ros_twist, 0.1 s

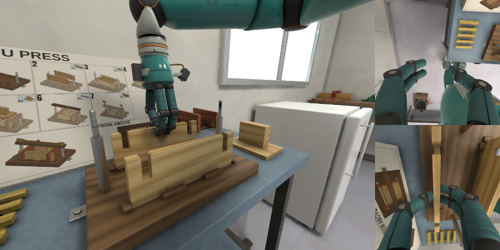R 464 -189 90, -6 -1 -100, -100 -3 6, 5, tips 0 -12 144, 12 10 146, -12 9 145. L 375 242 274, 0 0 -100, 0 -100 0, 44, tips 0 31 146, 12 -30 147, -12 -30 147. Base. Head -36 15. Camera 176 -55 180, 78 -57 -26, -59 -81 0

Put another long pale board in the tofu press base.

right_twist: {linear: {x: -0.010, y: -0.008, z: 0.000}, angular: {x: 0.00, y: 0.00, z: 0.00}}
right_gripper: {position: 0.000}
right_thumb: {thumb_x: 0.000, thumb_y: 0.000, thumb_z: 0.000}
right_index: {index_x: 0.000, index_y: 0.000, index_z: 0.000}
right_middle: {middle_x: 0.000, middle_y: 0.000, middle_z: 0.000}
left_twist: {linear: {x: 0.000, y: 0.000, z: 0.000}, angular: {x: 0.00, y: 0.00, z: 0.00}}
left_gripper: {position: 0.044}
left_thumb: {thumb_x: 0.000, thumb_y: 0.000, thumb_z: 0.000}
left_index: {index_x: 0.000, index_y: 0.000, index_z: 0.000}
left_middle: {middle_x: 0.000, middle_y: 0.000, middle_z: 0.000}
cmd_vel: {linear: {x: 0.000, y: 0.000}, angular: {z: 0.00}}
head: {pan: 0.00, tilt: 0.00}
